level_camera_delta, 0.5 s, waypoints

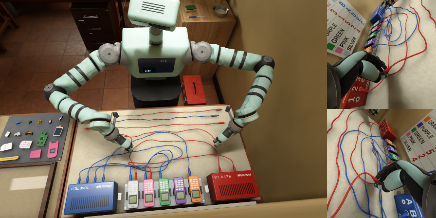R -142 812 268, 0 100 0, 83 0 -56, 5, tips 13 30 104, 20 47 105, 5 48 105. L 299 811 303, 0 100 0, 73 -1 69, 5, tips 14 -32 104, 20 -49 104, 5 -50 104. Base. Camera 892, 3 86 51, 100 -4 0

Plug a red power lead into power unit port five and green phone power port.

R653499449499435500495t502514495i498492497m500493497 L467501434499563501495t502487495i499506498m500505498
